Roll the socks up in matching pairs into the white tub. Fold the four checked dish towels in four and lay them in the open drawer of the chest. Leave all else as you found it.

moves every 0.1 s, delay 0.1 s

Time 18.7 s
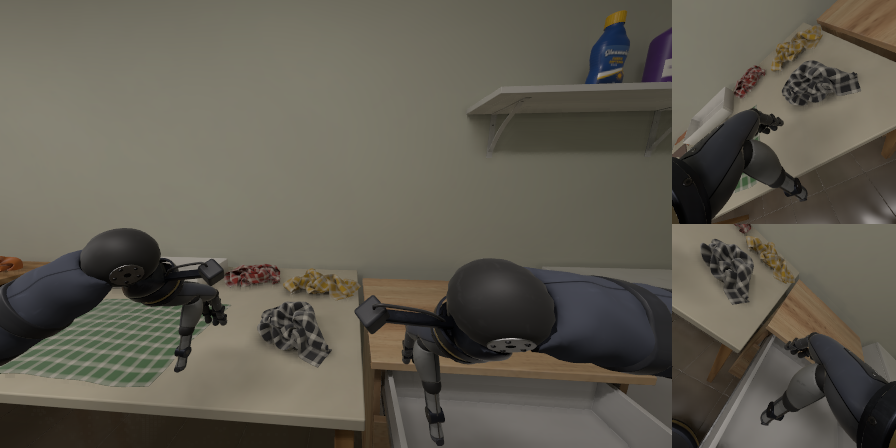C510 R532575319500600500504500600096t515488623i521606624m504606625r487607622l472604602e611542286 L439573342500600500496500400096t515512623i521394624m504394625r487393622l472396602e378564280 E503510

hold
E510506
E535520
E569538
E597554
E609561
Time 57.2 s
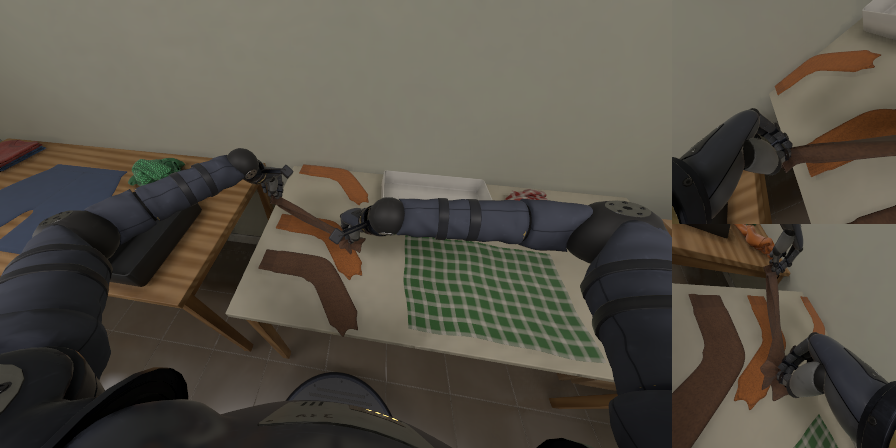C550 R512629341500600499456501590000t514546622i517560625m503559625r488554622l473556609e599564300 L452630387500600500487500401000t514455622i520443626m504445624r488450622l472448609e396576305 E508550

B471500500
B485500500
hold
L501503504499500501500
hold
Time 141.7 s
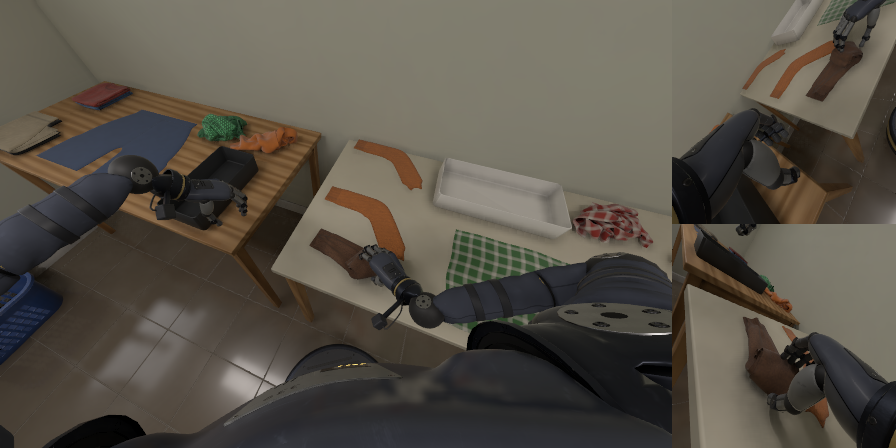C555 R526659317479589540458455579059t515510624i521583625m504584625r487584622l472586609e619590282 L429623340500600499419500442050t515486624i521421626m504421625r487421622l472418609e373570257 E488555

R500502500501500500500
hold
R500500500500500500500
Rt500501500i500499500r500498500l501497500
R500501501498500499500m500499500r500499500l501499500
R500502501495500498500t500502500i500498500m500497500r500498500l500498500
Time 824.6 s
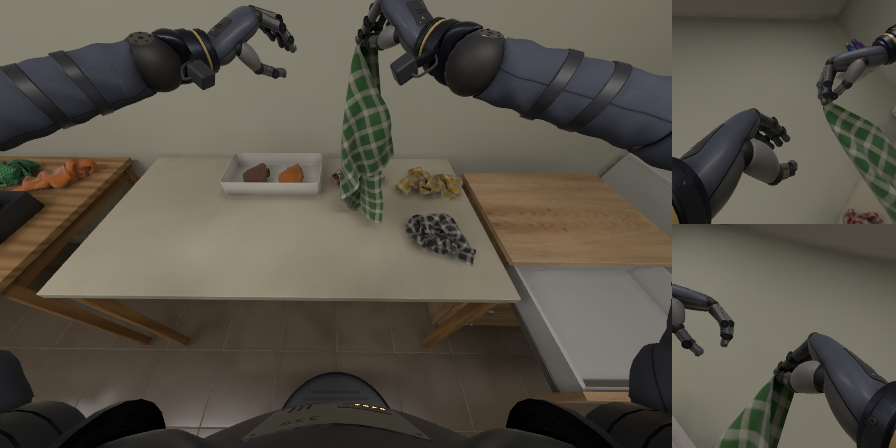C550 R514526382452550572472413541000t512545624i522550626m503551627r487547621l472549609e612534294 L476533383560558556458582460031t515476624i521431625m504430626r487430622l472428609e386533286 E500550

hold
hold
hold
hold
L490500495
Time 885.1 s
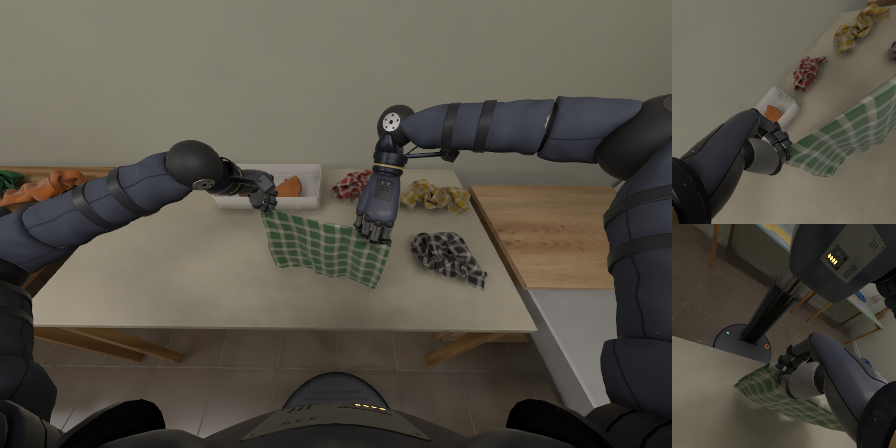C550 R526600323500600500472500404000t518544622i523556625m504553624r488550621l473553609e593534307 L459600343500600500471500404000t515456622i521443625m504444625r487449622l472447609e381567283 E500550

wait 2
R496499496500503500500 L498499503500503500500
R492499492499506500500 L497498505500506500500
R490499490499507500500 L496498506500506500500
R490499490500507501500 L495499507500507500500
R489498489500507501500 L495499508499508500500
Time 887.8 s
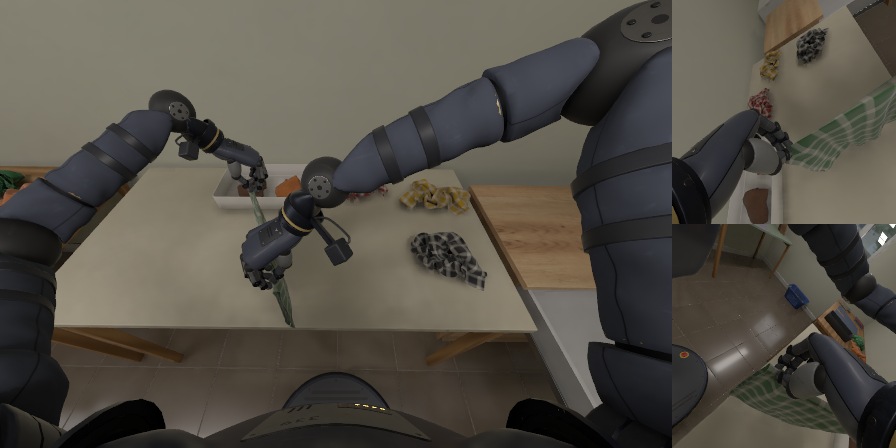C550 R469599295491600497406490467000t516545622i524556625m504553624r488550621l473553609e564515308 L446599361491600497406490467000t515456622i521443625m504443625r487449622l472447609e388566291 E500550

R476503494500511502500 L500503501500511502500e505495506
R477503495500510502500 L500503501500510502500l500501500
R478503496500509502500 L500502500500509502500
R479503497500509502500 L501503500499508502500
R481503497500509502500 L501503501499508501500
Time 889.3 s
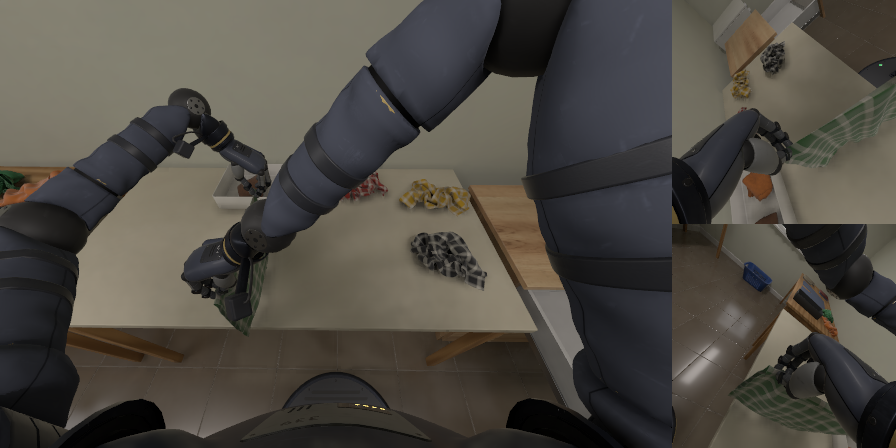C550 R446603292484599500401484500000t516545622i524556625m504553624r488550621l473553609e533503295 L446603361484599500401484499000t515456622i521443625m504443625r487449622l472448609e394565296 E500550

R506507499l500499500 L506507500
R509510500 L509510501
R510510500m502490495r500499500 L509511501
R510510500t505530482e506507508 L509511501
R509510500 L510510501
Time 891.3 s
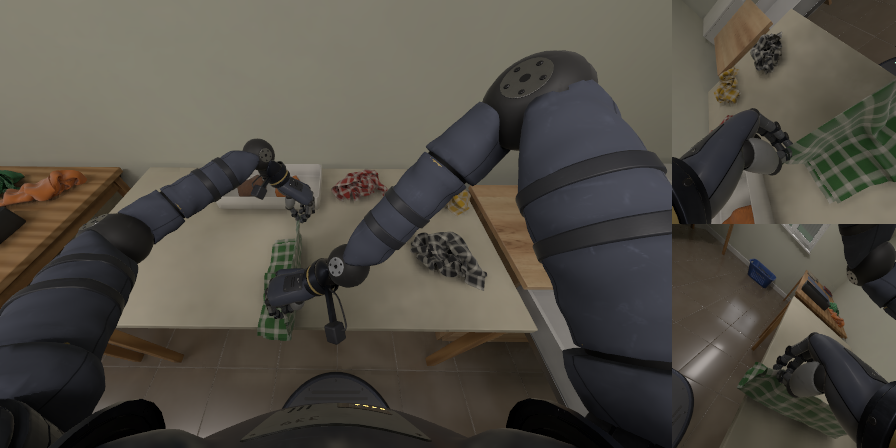C550 R474630291483599500401483499000t515547622i526555625m503554625r488550621l473552609e555527313 L474630361483599500401483499000t515456622i521443625m504443625r487449622l472448609e409578303 E500550

R521517499500501501500 L521516499
R521517499 L521516500e515504505
R521517499e527526501 L520517500500500501500
R520517499e531526500 L520517499
R520517499499500501500e528526497 L520517499500500501500
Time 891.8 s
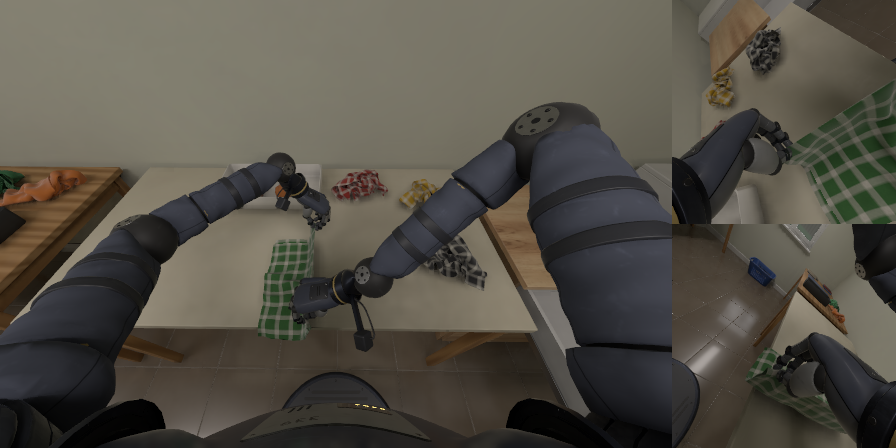C550 R486639291482598500402482499000t515547622i526555625m503554625r488550621l473552609e570540315 L485639361482598500402482499000t515456622i521443625m504443625r487449622l472448609e417582305 E500550

R520516499 L519516500
R519516499500500501500 L519516500
R518515499 L518515500501500501500
R518515499500500501500 L517515499
R517514499 L517514499
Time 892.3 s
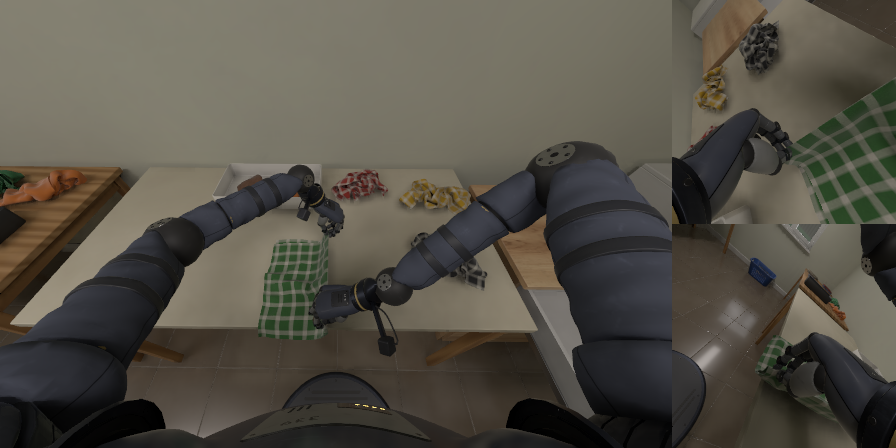C550 R497649291480598500402480499000t515547622i526555625m503554625r488550621l473552609e586553312 L496649361480598500402480499000t515456622i521443625m504443625r487449622l472448609e429586307 E500550

R516513500500500501500 L517513500500500501500
R516512500 L516511500
R515512499 L515511500
R514511499 L514511500
R513510500500500501500 L514510500500500501500
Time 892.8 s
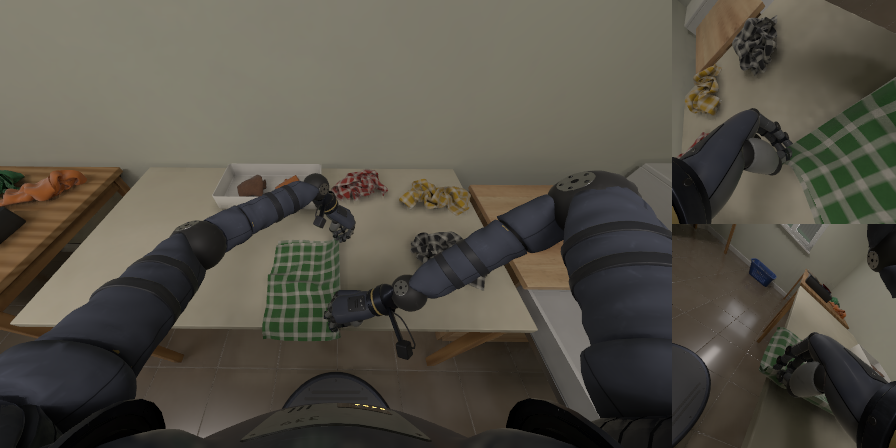C550 R504655291479598500402479499000t515547622i526555625m503554625r488550621l473552609e595560308 L504655361479598500402479499000t515456622i521443625m504443625r487449622l472448609e437588307 E500550

R513509500 L513509500
R513508499 L513508500i498522490
R512508499 L512508500
R511508500500500501500 L511507500
R511507500 L511507500501500501500
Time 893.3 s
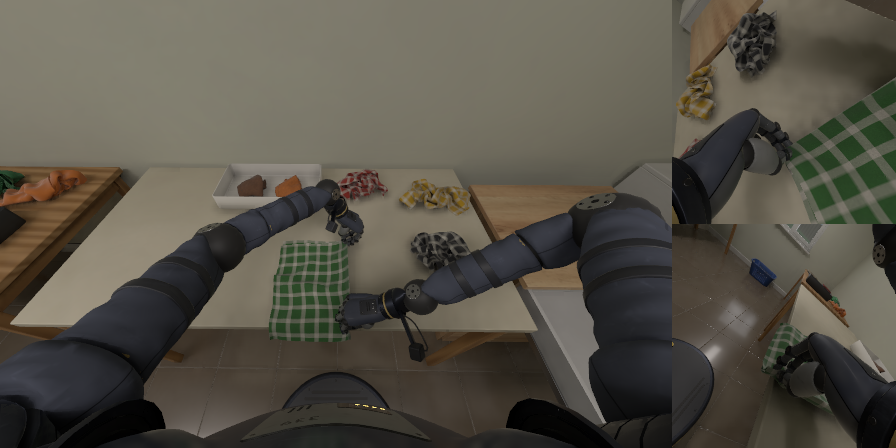C550 R511660291478598500402478499000t515547622i526555625m503554625r488550621l473552609e604565302 L511660361478598499402478499000t515456622i521443625m504443625r487449622l472448609e446590307 E500550

R512507500 L511507500t505468481
R508505499 L508505499
R503502499
hold
hold
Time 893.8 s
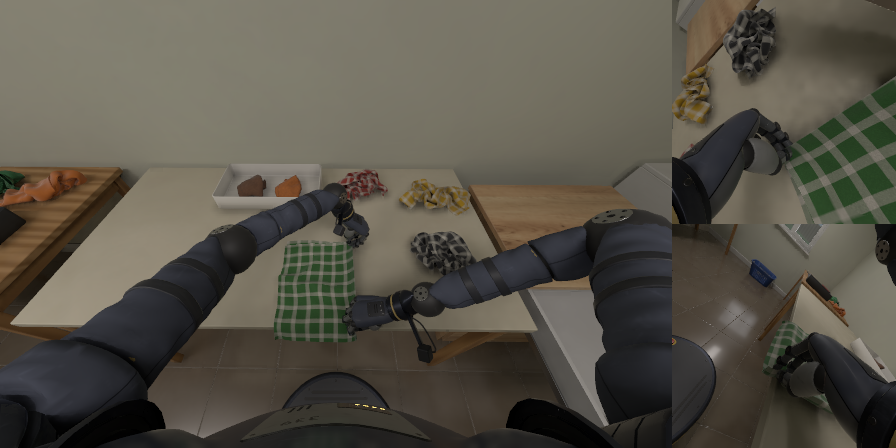C550 R515662291477597500403477499000t515547622i526555625m503554625r488550621l473552609e609569297 L515662361477597500403477499000t515456622i521443625m504443625r487449622l472448609e451590307 E500550

hold
Rt505528483i494481491m501490495r500501501 Lt505470483i498520491l500499500
Rt502513493i495490495m501497498r500506501l499506501 Lt503484492i499511495m500504497r500494500l499494501
Rt501492501i497503499m501507500r500508500l500509500 Lt500505500i498497499m500495499r501492500l499490501
Rt501481503i498510500m501512500r500512500l500516500 Lt499518503i497490500m500488501r501488500l500488500
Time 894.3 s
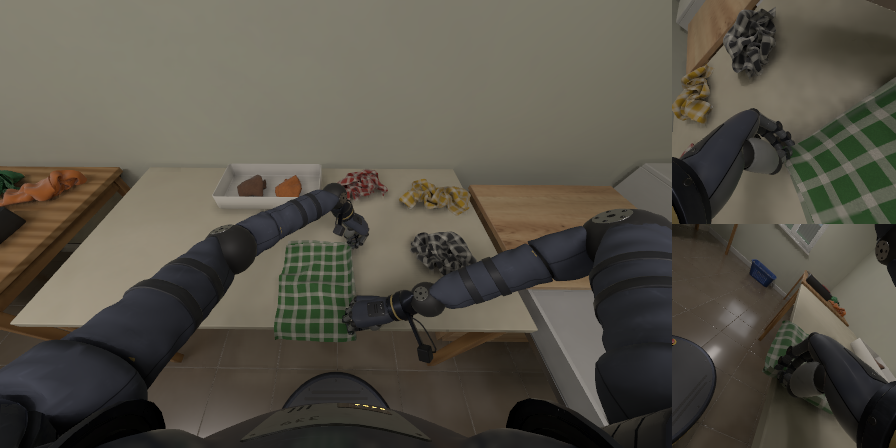C550 R515662291478597500403478499000t514547621i523556625m503555625r488553622l472555610e609568297 L515662361477597500403477499000t516454622i524444625m504445624r487447622l472445610e451590307 E500550

Rt501478503i498511500m501511500r500508499 Lt500521503i498490500m500488501r500492499
Rt500484502r500509500 Li499492501r500491500l501493499
Rt500494500i500503500m500502500 Lt500505500i499497500m500498500l501495500
Rt500500501 Lm500501500
Rt500501500i500499500 Li500501500r500499500
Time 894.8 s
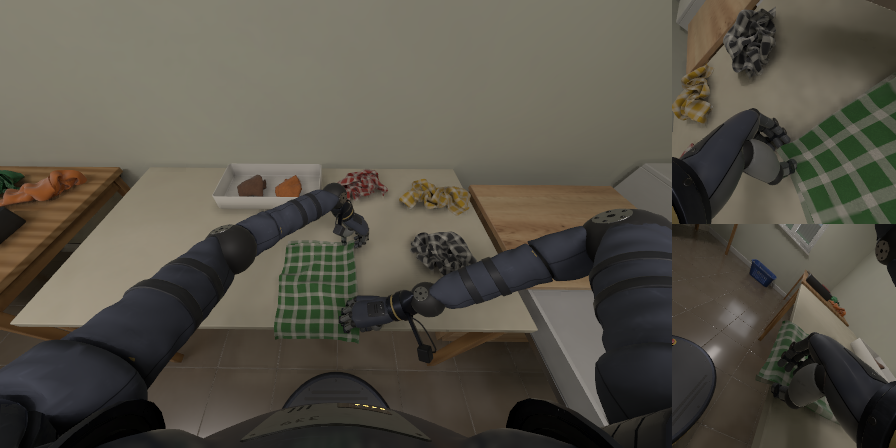C550 R515662291478597500403478499026t515526624i521567625m504567625r488566622l473569609e609569297 L515662361477597500403477499026t515474624i521433625m504433625r488433622l473431609e451590307 E500550

hold
hold
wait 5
R505492500 L506493500
R509485500 L510486500e505488506
R509485499 L510483500
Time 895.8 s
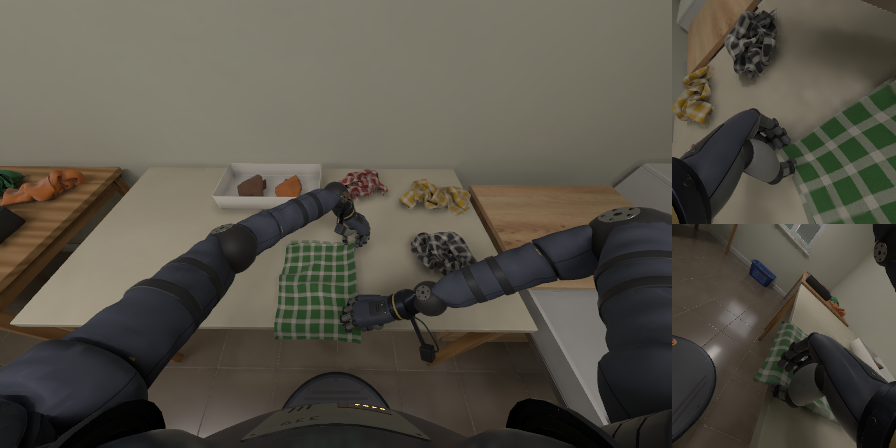C550 R517660291478597500403478499025t515527624i521566625m504567625r488566622l473569609e610567297 L516660361478597500403478499025t516473624i521434625m504434625r488433622l473431609e452590307 E500550

R508488498500502501500 L506485500500499499500
R506490499500505503500 L500486498500497496500
R505492498500507504500 L494486495501494494500
R504493496501509504500 L490486491501493493500
R503494495501510505500 L488486488500493492500
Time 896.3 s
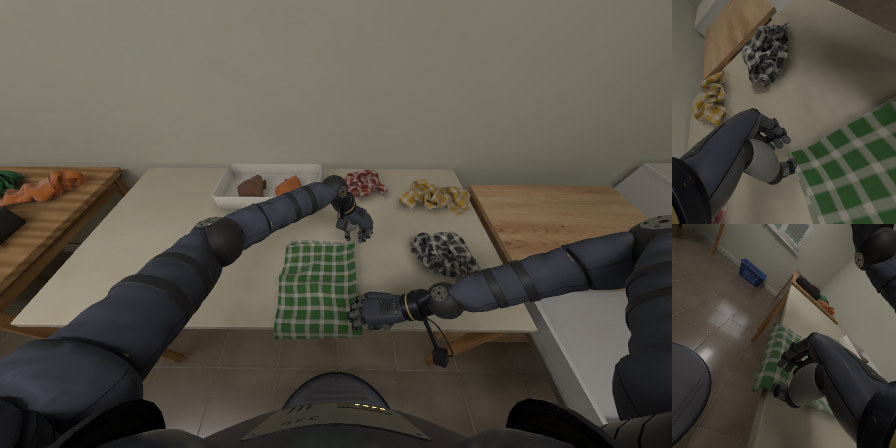C550 R520654290473596502404473507025t515527624i521566625m504567625r488566622l473569609e617565290 L517653359483599500402483493025t516473624i521434625m504434625r488433622l473431609e446587308 E500550

R503495494501510506500 L485487486500492492500
R503496494501511506500r500501500 L484489484501492492500i500499500
R502497494501511506500e513517472 L484493483501491491500
R501499494501511506500t500499500i500501500m500501500r500502500l500502500e511517473 L483496482502491491500t499501500i500498500m500499500r500499500l500499500
R500500494502510505500e509518473 L481499481504490491500i500499500
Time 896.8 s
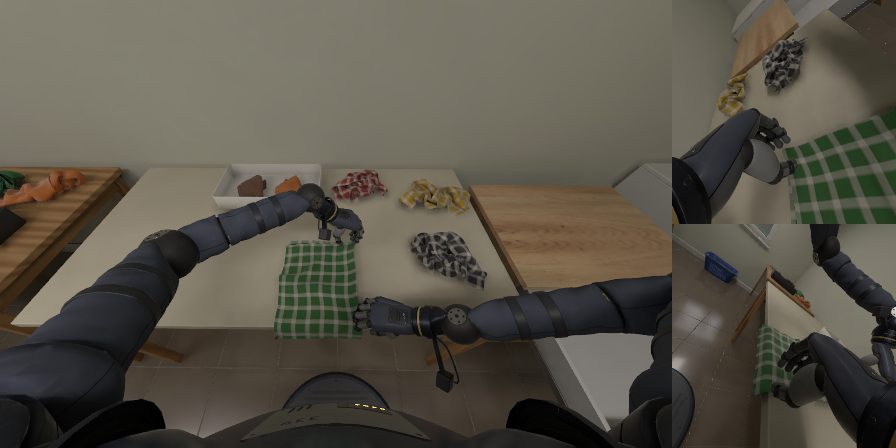C550 R521652288465593510410463525025t515527624i521566625m504567625r488567622l473569609e626572276 L510647351499600501403499477025t515473624i521433625m504434625r488433622l473431609e424590303 E500550

R500501495503509505500t500498500i500503500m500502500r500502500l500503500e508517474 L480500481505490491500t500502500i500498500m500497500r500497500l500497500
R500500495504509505500i500502500e505516476 L480501480506489491500m500498500
R500500494504509505500t500497500i500503500m500503500r500502500l500502500 L479501479506489491500t500503500i500497500m500497500r500497500l500497500
R500501494504509505500 L477500477506489490500i500498500
R500501495504510506500t500497500i500503500m500503500r500503500l500503500 L475501476507488490500t500503500i500497500m500497500r500498500l500498500
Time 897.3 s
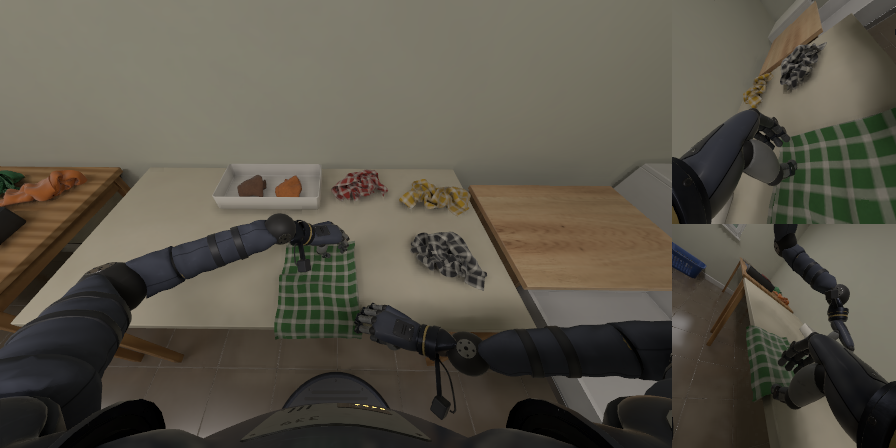C550 R521652285458588523421452538032t515524624i521570625m504570625r487570622l473572609e630582261 L498647339516598514412521458032t515476624i521430625m504430625r488429622l473427609e399597285 E500550

R499501495504510506500l500502500 L475501476507487490500
R499502494504510506500t500497500i500502500m500503500r500503500l500503500 L475501475507487490500t500503500i500498500m500497500r500497500l500497500
R499502494504511506500m500502500 L475502474507487490500
R499502494504511506500t500497500i500503500m500503500r500503500l500503500 L475502473508487490500t500503500i500497500m500498500r500497500l500497500
R499502494504510505500i500502500r500502500 L476502472508487489500i500498500
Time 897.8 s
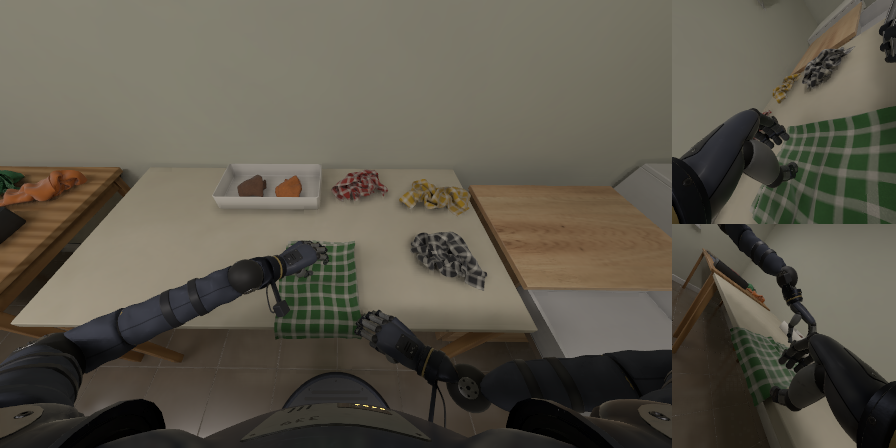C550 R521652283455581537434442548038t515521624i521573625m504573625r487574622l473576609e630588256 L486647328528591531428541444038t515479624i521427625m504426625r488426622l473424609e388605261 E500550

R499501494504510505500t500497500i500503500m500503500r500503500l500503500 L477502472508487489500t500503500i500497500m500497500r500497500l500497500e498513428
R499501494504510506500 L479502473508487490500m500498500r500498500e507512427
R499502494504510506500t500497500i500502500m500502500r500502500l500502500 L482503473507487491500t500503500i500498500m500497500r500498500l500498500
R498503494504510505500 L484504472507487491500
R498503494505511505500i500501500 L485504471507488492500i500499500m500499500l500499500
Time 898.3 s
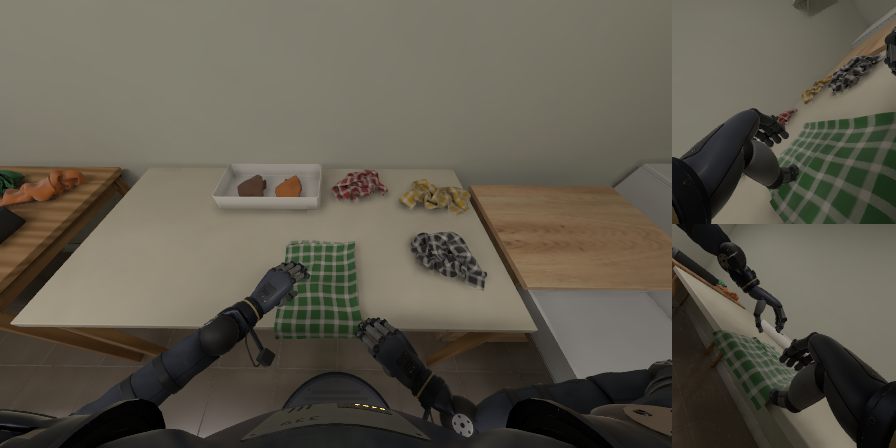C550 R520653280455573551451432554045t515517624i521576625m504577625r487577622l473579609e626596251 L476646313535579551452562437045t515483624i521424625m504423625r488423622l473421609e390612222 E500550

R497503494506511504500 L486506470508489494500
R496504494506511503500 L487507469508489496500
R495505493506511503500e482522493 L489509468508490497500
R495505492506510503500 L491510467508491497500
R494506493506510503500 L491512468507491497500
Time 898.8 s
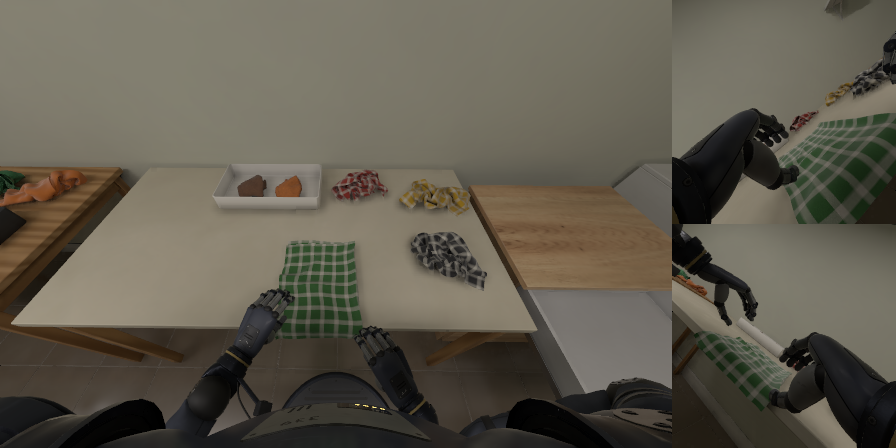C550 R518655277463563568469422554046t515516624i521577625m504577625r487577622l473579609e616610246 L468649295531565570472576442046t515484624i521423625m504422625r488423622l473420609e422609178 E500550

R494507495506510503500 L492512470507491497500
R493507495506509503500 L494512474507492497500e535489482
R494507496505508502500 L495512477506493497500e522492489
R494507497505508502500 L495512481506494497500e514496494
R495508498505508502500 L496512484505494498500e509499498
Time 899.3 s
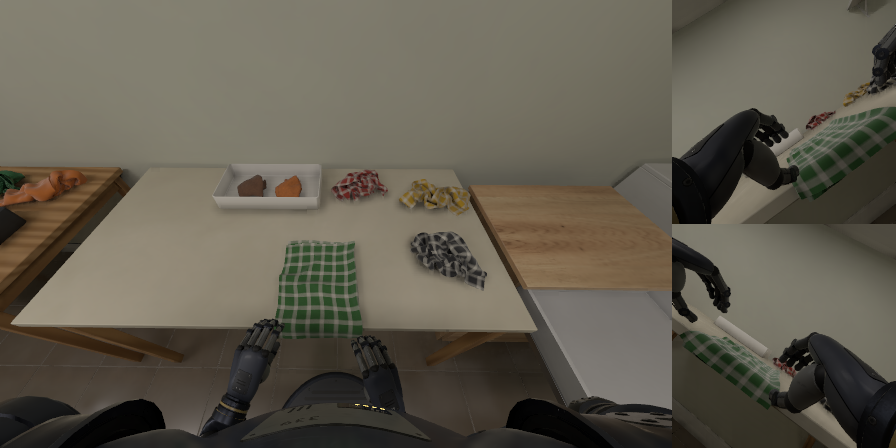C550 R515658275472553580482415550046t515516624i521577625m504577625r487577622l473579609e605620240 L465654282524554581484584449046t515484624i521423625m504422625r488423622l473420609e440603168 E500550

R496508499504506502500 L497513488505495498500e503502502
R496509499504505502500 L497514490505497498500e498506505
R497512500505504501500 L498516492505498498500e494509508
R496514500505504501500 L498518493505498499500e491511510
R496515500504503501500 L498519495505498499500e491513513
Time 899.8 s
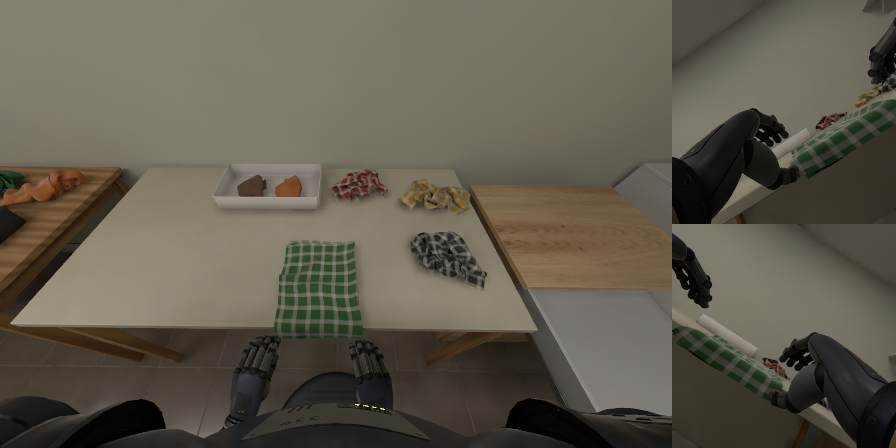C550 R514663275478545586489411544046t515516624i521577625m504577625r487577622l473579609e598625238 L463661277520546587490589456046t515484624i521423625m504422625r488423622l473420609e439605170 E500550

R497515499504503501500 L498519496504498499500e492513514
R499510500 L499513497
R499503500501501500500 L499505499501500500500
R500500500
hold
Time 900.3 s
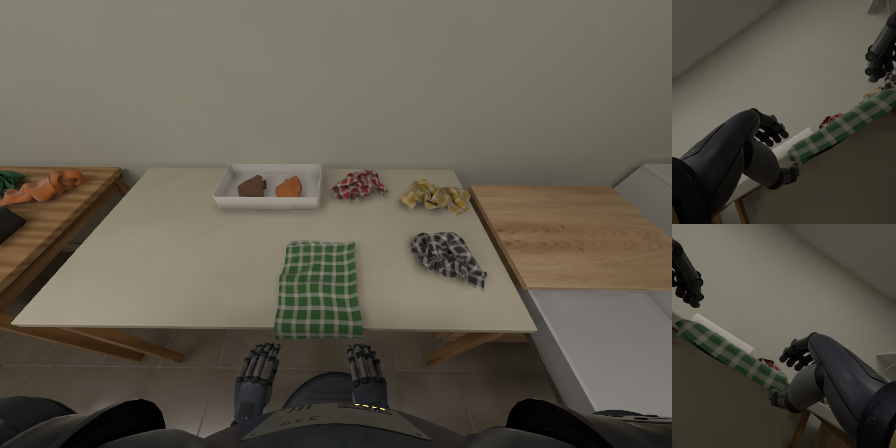C550 R513668275481540589492409540046t515516624i521577625m504577625r487577622l473579609e591628236 L462668275518540590492591460046t515484624i521423625m504422625r488423622l473420609e436611175 E500550

hold
hold
R501502500502500500500t500499500i500502500m500502500r500502500l500502500 L501502500502500499500t500501500i500498500m500499500r500498500l500498500
R503504500505500501500t500497500i500503500m500503500r500504500l500504500 L501504500505500499500t500503500i500497500m500497500r500496500l500497500e495508509
R503505501507500502500i500503500r500503500 L500505501507500499500i500497500e493511513
R503505503507500502500t501496500i500504500m500503500r500504500l500503500 L499505502507500498500t500504500i500496500m500496500r500496500l500496500e494512514
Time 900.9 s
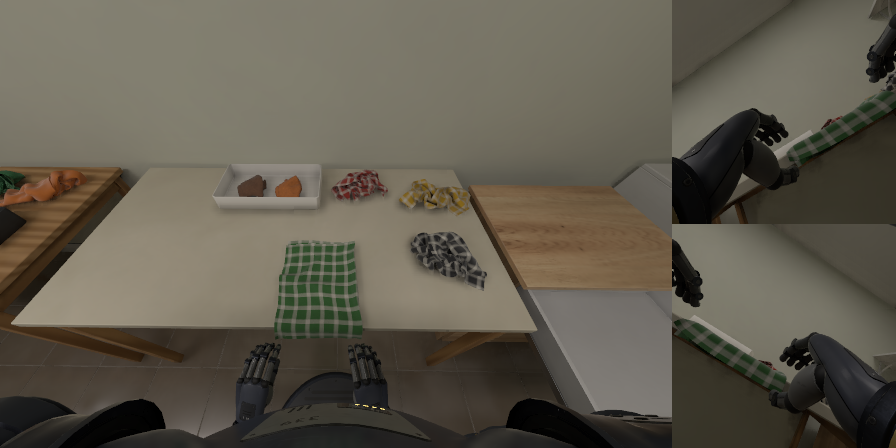C550 R514669275480536591492407535050t514515624i521579625m504579625r487580622l473582609e590629236 L462668275519536591493593465050t515485624i521421625m504421625r488420622l473418609e435612177 E500550

R503505504508500502500m500503500l500502500e491504498 L500506503508500498500e494514517
R503506504509500502500t500496500i500503500m500503500r500503500l500503500e490504493 L500506503509500498500t500504500i500497500m500497500r500497500l500497500e493515521
R503506504510500502500t500496500i500503500m500504500r500503500l500503500e487504491 L501506504510500498500t500504500i500497500m500497500r500497500l500497500e493516524
R502505506510500502500i500503500r500503500l500503500e485504492 L501506506510500498500i500497500m500497500r500497500e495516526
R502504508510500502500t500496500i500504500m500504500r500504500l500503500e485504496 L500505508510500498500t501504500i500496500m500496500r500496500l500497499
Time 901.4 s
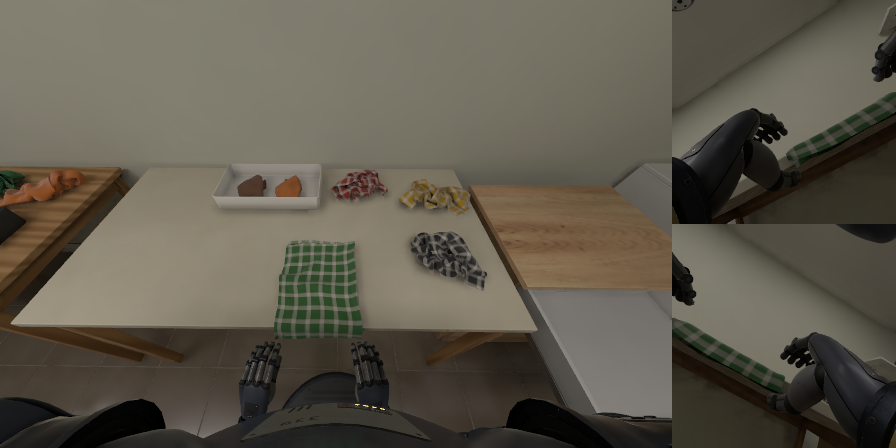C550 R515671277479519596496402519060t515509624i521584625m504584625r487584622l473587609e584631234 L463671277520519596496598481060t514491624i521416625m504416625r488415622l472412609e432620188 E500550

R501503509509500501500e485504499 L500503508508500498500
R500502510505500501500e490503501 L502501510505501499500
R499501511e496501501 L503500511
R498500513 L503500513l500501501
R497500515 L503501514
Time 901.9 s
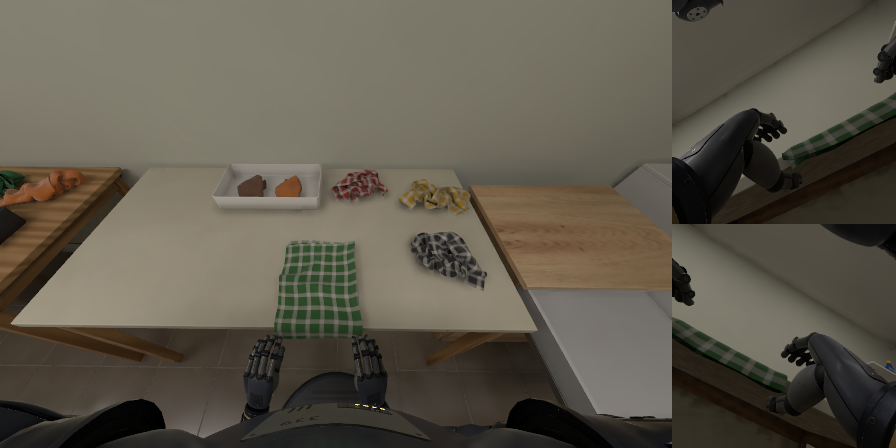C550 R515672283479509597498400509066t515506624i521587625m504587625r487588622l473589609e578633234 L463672282521509597498600491066t515494624i521413625m504413625r488412622l472410609e433626197 E500550

R497500515 L503501515l500500501
R497500514 L503500514
R497500513 L503499514
R496500513 L503499513
R496500512 L503500512
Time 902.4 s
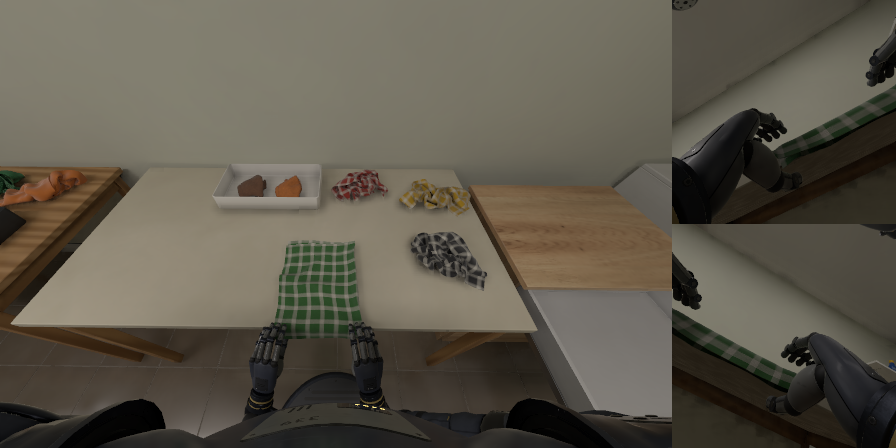C550 R513672290479509597498400509066t515506624i521587625m504587625r487588622l473589609e577633237 L465672290521509597498600491066t515494624i521413625m504413625r488412622l473412610e434628202 E500550

R497500511 L503500510
R498500507 L502500506
hold
hold
hold
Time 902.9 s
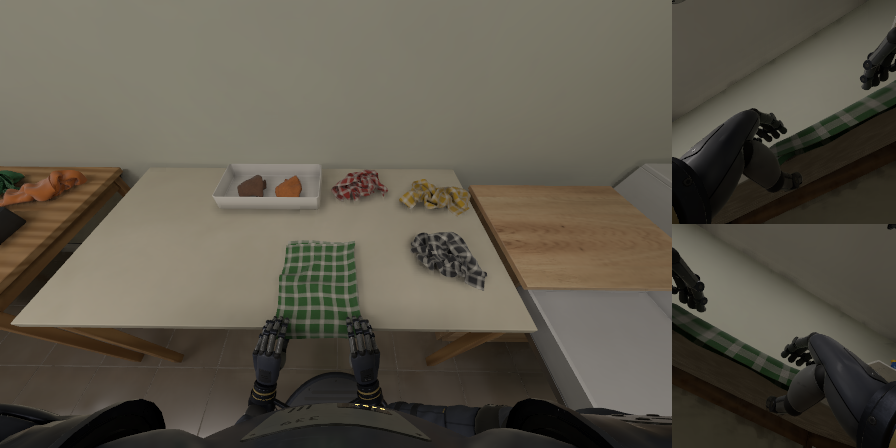C550 R512672294479509597498400509066t515506624i521587625m504587625r487588622l473589609e575633239 L466672294521509597498600491066t515494624i521413625m504413625r488412622l473412610e435629204 E500550

R501498500t500501500i500499500m500499500r500499500 L499498500t500499500i500501500m500501500r500501500
R501496500t500502500m500500501r500498500l500499500 L499497500t500498500m501500500r500502500l500500499
R500496499t500507500i500497500m500499500 L500496500500499500500t500493500i500503500m500501500
R500496499t500502500i500499500r500498500l499498500 L500496499t500497500m500503500r500502500
R500496499501500500500t500506500i500497500m500498499l499501499 L500497499t500493500i500503500m500502500r500502500l499499499
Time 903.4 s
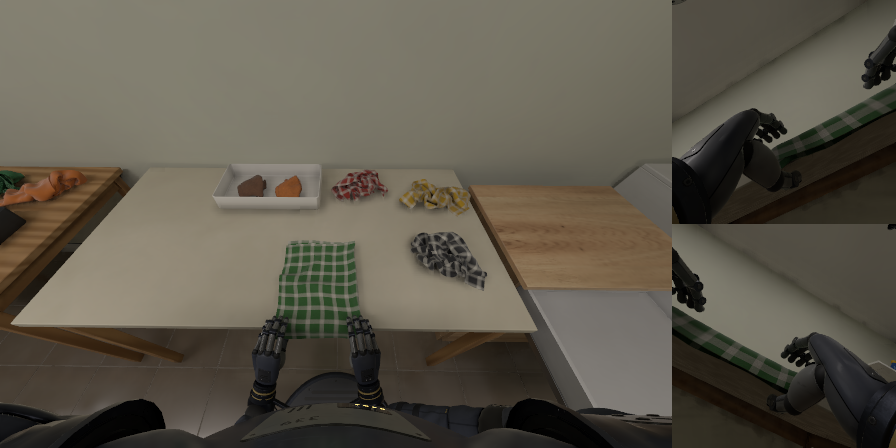C550 R512670294479509597498400509060t515511624i521585625m504586625r487586622l474584610e577633239 L466670293520509598498600491060t516490624i521415625m504414625r488414622l473415610e435628203 E500550

R500497499t500499500m500497500r500498500l499503499 L499498499t499500500m500503500r500502500l499497499
R500498499t500504500m500499500r500494500l499500499 L499498500l499498499
R501498499t500499500m500498500r500498500l499503498 L499498499m500502500r500502500
R501499498l499502498 Lr500501500
R501499497i500499500m500498500l499504499 L500499498t500499500r500501500l499496498
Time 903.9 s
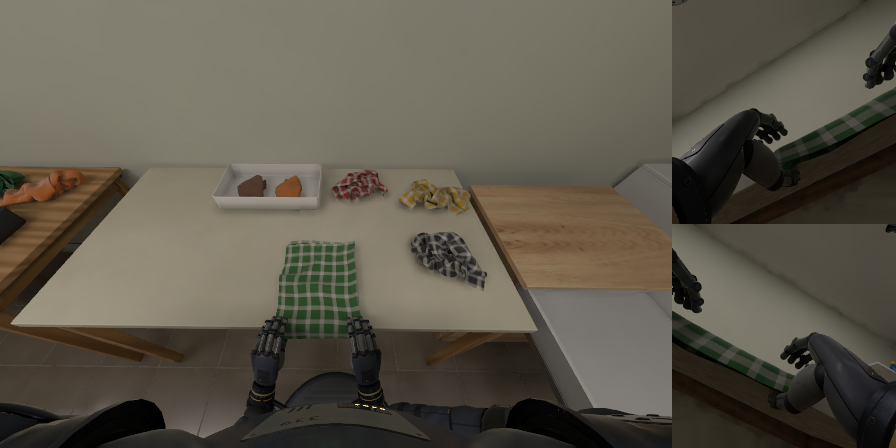C550 R513669293479508597498400508057t515512624i521583625m504584625r487582622l473583611e578632239 L465669293520509598498600491057t515489624i521417625m504417625r488417622l473417611e434628202 E500550

R501499497l499502499 L499499497t500499500i500501500l499498498
R501500497t500501500m500500501r500499500l500500499 L499499496r500501500l499496498
R500500496t500501500i500499500m500499500l500499499 L499500496i500501500m500501500l499499499
R500499496m500499500r500497500l500499499 L499500496m500501500r500503500l500500499
R501499496t500506500i500497500m500498500r500495500l500495500 L500499496t500493500i500503500m500502500r500506500l500506500
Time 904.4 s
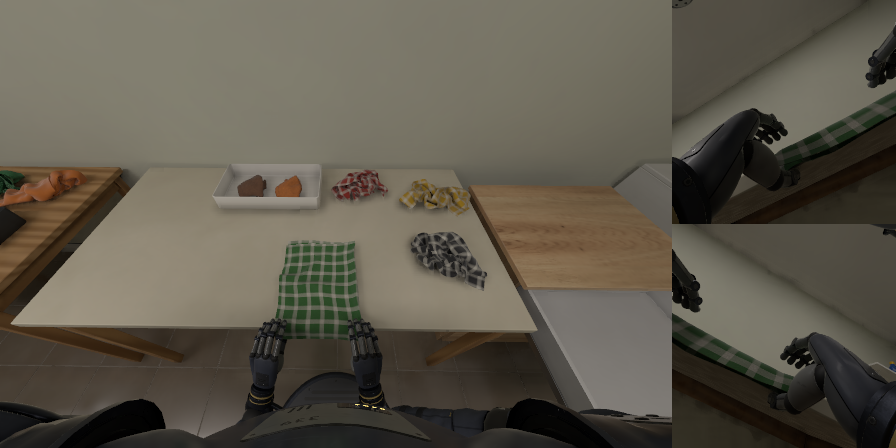C550 R513669291479508597498400508055t515512624i521582625m504582625r487582622l473584609e579632238 L465669291520509598498600491056t515489624i521418625m504418625r488417622l472415609e434627201 E500550

R501499497t500503500i500497500m500497500r500497500l500497500 L500499497t500496500m500503500r500503500l500502500
R500498498t500507500i500496500m500498500r500496500l500495500 L500498498t500498500i500501500m500501500r500504500l500505500
R500497498t500507500i500496500m500497500r500496500l500496500 L499497498t501489499i500506499m500504499r500504500l500505500
R500497498t500508500i500496500 L499497498t500498500i500503500m500503500l500502500
R501497499t500508499i500496500m500496500r500496500l500496500 L499497498t500493500i500508500m500509500r500507500l500507500e494499499
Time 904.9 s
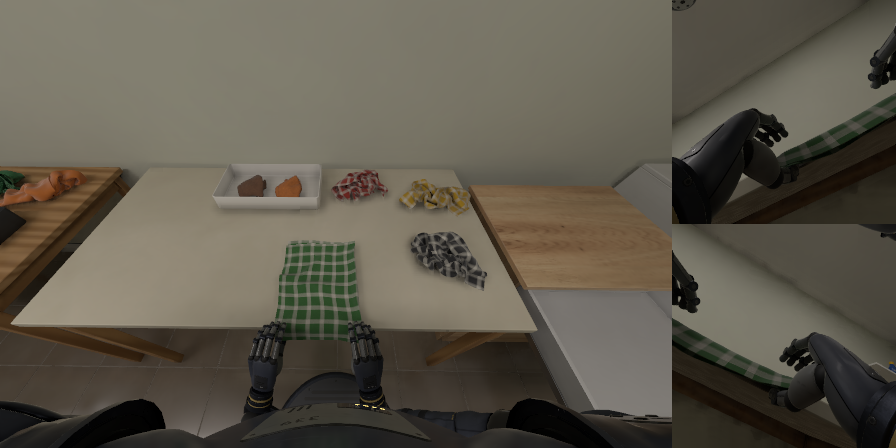C550 R513668290479508597498400508045t515518624i521577625m504579625r487576622l473578609e580632238 L465668290520509598498600491043t515480624i521423625m504421625r488424622l472422609e434627199 E500550

R501496498t500510498i500495499m500496499r500496500l500496500 L500497498t500493501i500511501m500511501e493499499
R500496498t500512498i500495499m500496499 L500497498t500498500i500504500m500505500r500505500l500504500
R500497497t500515497i500495499m500497499r500498500l500498500 Lt500497500i500505500m500505500r500505500l500505500
R501499497t500517497m500498500r500499500 L499500498t500497500i500506500m500506500r500505500l500505500
Rt501516497i500496500m500497500r500498500l500498500 Lt500497500i500505500m500505500r500505500l500505500
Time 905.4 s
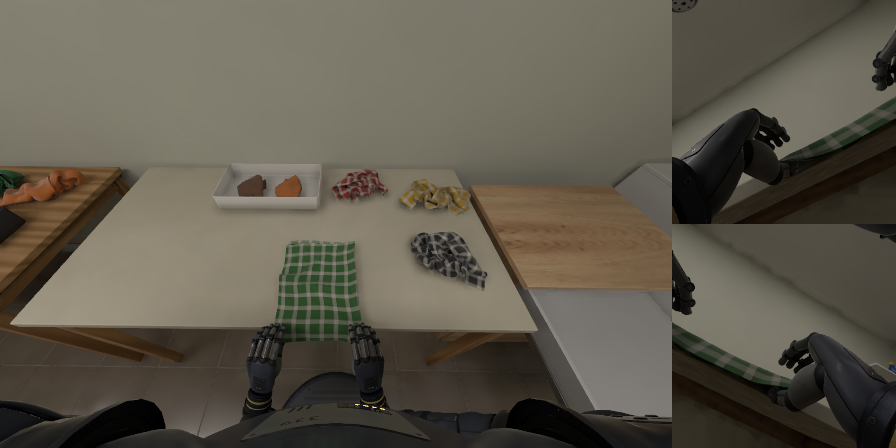C550 R513666289479508597498400508032t516525623i521570624m504574624r487571622l473573609e581632237 L464666289520509598498600491029t515475624i521431625m504431625r488432622l472429609e431626198 E500550

Rt501509499i500495500m500496500r500497500l500497500 Lt500497500i500506500m500505500r500505500l500505500
Rt499495502i500500501m500498501r500497500 Lt500496500i500506500m500506500r500505500l500506500
Rt499495503i500498501m500497501r500495500l499495500 Lr500505500l500506500
Rt499497502i500498501m500496501r500495500l499495500 Lt500496500i500506500m500506500r500505500l500506500
Ri500496500m500495500r500495500l500495500 Lt499496500i500506500m500506500r500505500l501506500
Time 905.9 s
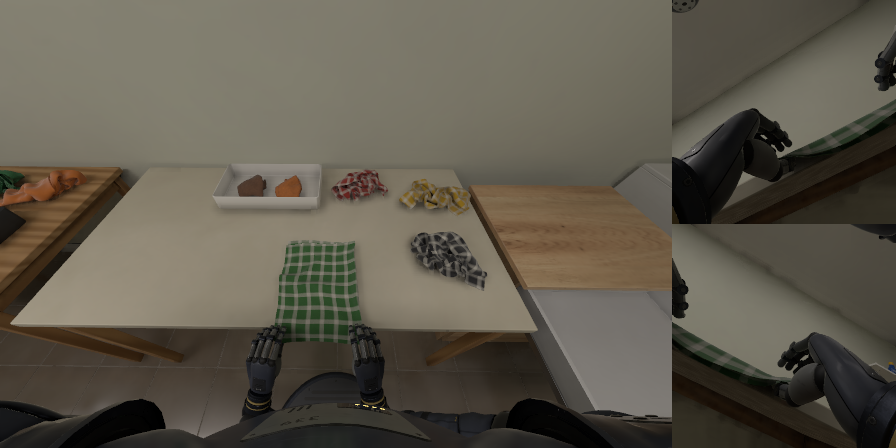C550 R514667289479508597498400508023t515529624i521566625m504569625r487565622l472568609e581632237 L464667289520509598498600491013t516469624i521442626m504441626r488441622l472439609e431626198 E500550

Rt500504500i500495500m500495500r500495500l500495500 Lt499496500i500506500m500506500r500506500l501506500
Rt500504500i500495500m500495500r500495500l500495500 Lt500496500i500507499m500506499r500506500l500506500
Ri500495500m500495500r500495500l500495500 Lt500495500i500507499m500506500r500506500l500506500
Rt500504500i500495500m500495500r500495500l500495500 Lt500495500i500506499m500505500r500506500l500506500
Rt500504500i500495500m500495500r500494500l500495500 Lt500494500m500505500r500505500
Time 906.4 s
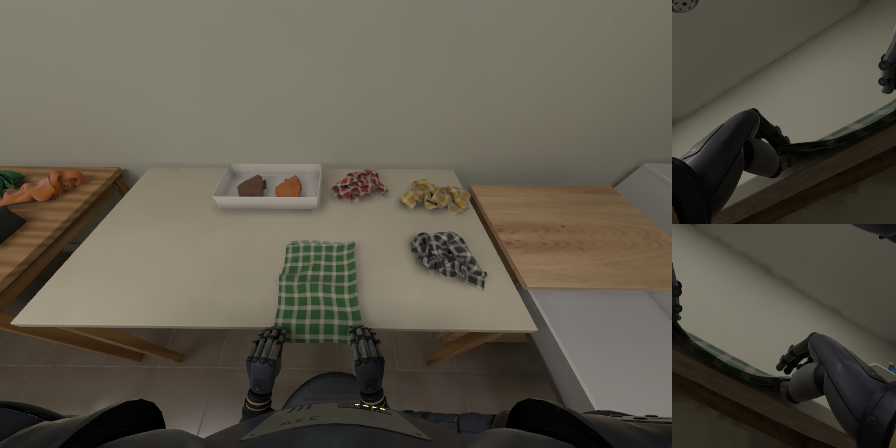C550 R514667289479508597498400508012t515534624i521559625m504561625r487558622l472561609e581632237 L464667289520509598498600491002t515465625i521449626m504449626r488449622l472447610e432626198 E500550

Rt500504500i500495500m500495500r500494500l500495500 Lt500492500
Rt500504500i500494500m500495500r500494500l500495500 Lt501484495i499508497m500506497
Rt499504500i500494500m500494500r500494500l500495500 Lt504468486i498517492m501511494l500501500
Rt499504500i500494499m500494500r500495500l500495500 Lt506456475i497524487m502515491
Rt499506499i500493498m500494499l500495500
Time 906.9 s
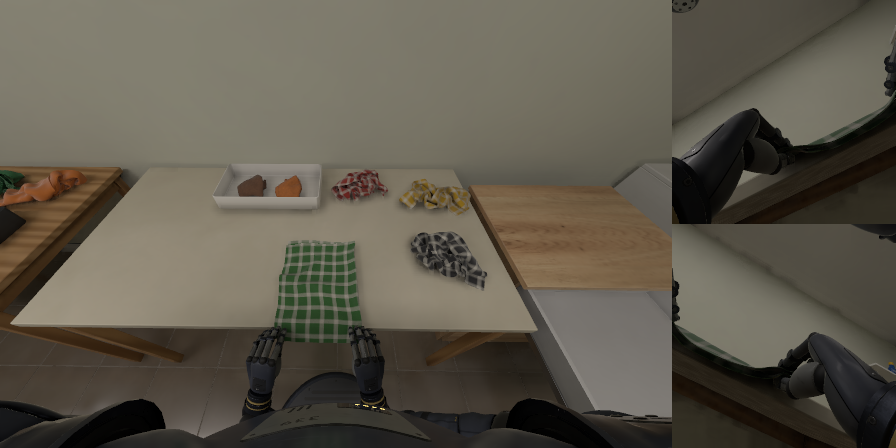C550 R514667289479508597498400508001t515537625i521553626m504554626r487549622l472552609e581632237 L464667289520509598498600491000t514464625i521450625m503450626r488453622l472451610e432626198 E500550

Rt500505499m500493499
Rt501517494i499490496m500495497
Rt503532486i497482492m501491494
Rt505544475i496475487m501487492
hold
